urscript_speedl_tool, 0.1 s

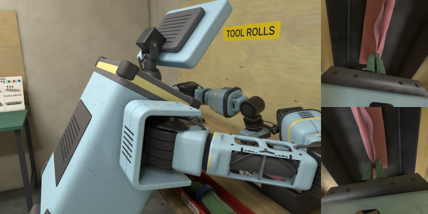R 435 441 795, 16 98 10, 91 -18 38, 10. L 374 443 944, 17 99 4, -91 17 -37, 3. Base. Camera 501, -1 24 97, 100 2 0

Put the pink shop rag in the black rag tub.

speedl(in_tool([-0.001, -0.064, 0.048, 0.07, -0.06, 0.00]), a=5) # right
rq_move(243) # right
speedl(in_tool([0.000, 0.066, 0.053, -0.05, -0.05, -0.03]), a=5) # left
rq_move(255) # left
set_base([0.000, 0.000, 0.00])
